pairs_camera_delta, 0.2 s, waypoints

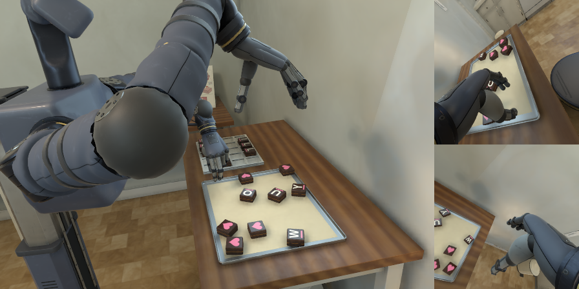R 101 -80 628, 10 91 41, 99 -11 1, 96, tips 15 -12 123, 21 106 124, 4 106 125, -13 107 122, -28 104 102. L -11 97 1092, 10 91 41, -33 -36 87, 53, tips 15 -13 124, 23 -80 125, 7 -81 126, -9 -40 66, -21 -39 60. Camera 601, -10 -91 -41

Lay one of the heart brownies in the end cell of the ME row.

R: position x=+0 y=+0 z=+0 rotation rx=+0.1 ry=+0.0 rz=+0.1 | L: position x=+8 y=+24 z=-55 rotation rx=+1.5 ry=+13.2 rz=+5.9 thumb thumb_x=+0 thumb_y=-1 thumb_z=+0 index index_x=+0 index_y=+1 index_z=+0 middle middle_x=+0 middle_y=+0 middle_z=+0 ring ring_x=+0 ring_y=+0 ring_z=+0 little little_x=+0 little_y=+0 little_z=+0
